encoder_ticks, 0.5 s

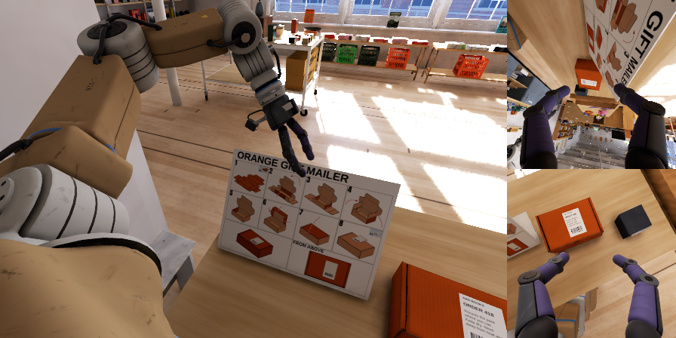R joints 132 18 -107 128 -73 1 -71, 396 -151 317, 50 0 -87, 0 -100 0, 68, tips 0 -43 146, 0 42 147. L joints 119 60 -108 85 -71 41 -25, 435 331 323, 14 -58 -80, 88 44 -17, 68, tips 0 43 146, 0 -42 146. Torso joints 592. Base. Head 50 37. Camera 71 70 635, 51 61 -61, 77 -64 0
3552,2248,833,3506,1222,2058,1241,68,0,-43,146,0,42,147,3406,2729,815,3018,1243,2518,1763,68,0,43,146,0,-42,146,592,0,0,2048,2619,2471

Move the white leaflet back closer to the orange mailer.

3550,2248,831,3502,1223,2057,1238,70,0,-44,147,0,43,147,3402,2862,913,3324,1269,2442,1964,70,0,44,146,0,-43,146,592,0,0,2048,2617,2471
